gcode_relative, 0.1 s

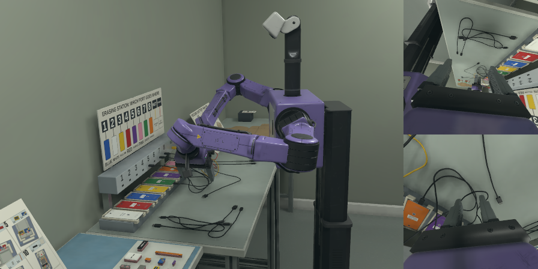R 423 -172 94, 6 3 -100, -62 79 -1, 40. L 397 329 241, -12 -56 -82, 98 -21 0, 84. Base. Camera 261 1574 691, 9 -97 -24, -100 -8 -5

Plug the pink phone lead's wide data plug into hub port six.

T1 G91 G1 X-2.2 Y21.7 Z-2.6 A0.3 B-0.3 C4.5 S39.7
